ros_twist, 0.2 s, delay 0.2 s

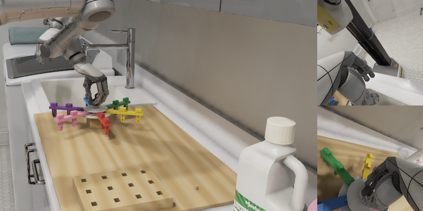R 547 33 117, 0 0 -100, 68 -73 0, 24, tips 15 29 134, 25 69 135, 7 69 135, -11 63 131. L 444 487 186, 0 0 -100, 73 69 0, 38, tips 14 -23 134, 26 -77 136, 7 -77 136, -11 -43 71. Base. Camera 146 -1330 541, 42 86 -30, 90 -42 4

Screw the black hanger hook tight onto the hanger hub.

right_twist: {linear: {x: 0.004, y: 0.002, z: 0.000}, angular: {x: 0.00, y: 0.00, z: 1.78}}
right_gripper: {position: 0.042}
right_thumb: {thumb_x: -0.003, thumb_y: -0.029, thumb_z: 0.000}
right_index: {index_x: 0.000, index_y: 0.043, index_z: 0.000}
right_middle: {middle_x: 0.000, middle_y: 0.047, middle_z: 0.001}
right_ring: {ring_x: 0.000, ring_y: 0.056, ring_z: 0.000}
left_twist: {linear: {x: 0.000, y: 0.000, z: 0.000}, angular: {x: 0.00, y: 0.00, z: 0.00}}
left_gripper: {position: 0.038}
left_thumb: {thumb_x: 0.000, thumb_y: 0.000, thumb_z: 0.000}
left_index: {index_x: 0.000, index_y: 0.000, index_z: 0.000}
left_middle: {middle_x: 0.000, middle_y: 0.000, middle_z: 0.000}
left_ring: {ring_x: 0.000, ring_y: 0.000, ring_z: 0.000}
cmd_vel: {linear: {x: 0.000, y: 0.000}, angular: {z: 0.00}}
